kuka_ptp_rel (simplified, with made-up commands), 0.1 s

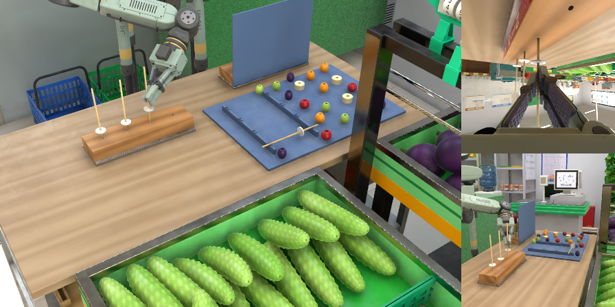R joints 57 113 -88 135 -127 101 -67, 726 -50 126, 71 -50 -50, 58 82 -1, 3. Torso joints 588. Base. Camera 2050 -5 934, -78 10 -61, 14 99 -1

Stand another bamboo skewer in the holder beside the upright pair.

PTP_REL {A1 -0.10, A2 -0.11, A3 -0.37, A4 0.06, A5 -0.27, A6 -0.03, A7 0.22}
GRIP(0.0)
